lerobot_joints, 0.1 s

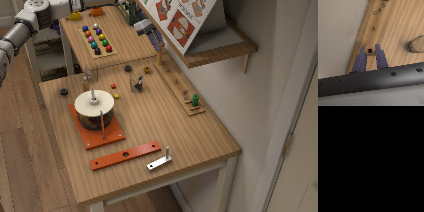R joints -56 94 93 59 54 72 -116, 892 185 139, 28 -50 -82, -88 -48 -1, 20. Torso joints 664. Base. Camera 344 -1037 1028, 30 68 -67, 92 -40 2
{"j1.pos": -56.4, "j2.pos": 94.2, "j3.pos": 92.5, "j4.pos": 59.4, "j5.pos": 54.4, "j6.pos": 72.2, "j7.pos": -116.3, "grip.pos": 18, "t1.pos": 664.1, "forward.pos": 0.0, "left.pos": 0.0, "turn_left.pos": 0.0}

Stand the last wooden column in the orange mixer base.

{"j1.pos": -65.4, "j2.pos": 94.5, "j3.pos": 92.0, "j4.pos": 70.5, "j5.pos": 54.0, "j6.pos": 72.7, "j7.pos": -114.9, "grip.pos": 0, "t1.pos": 664.1, "forward.pos": 0.1, "left.pos": 0.1, "turn_left.pos": 0.0}
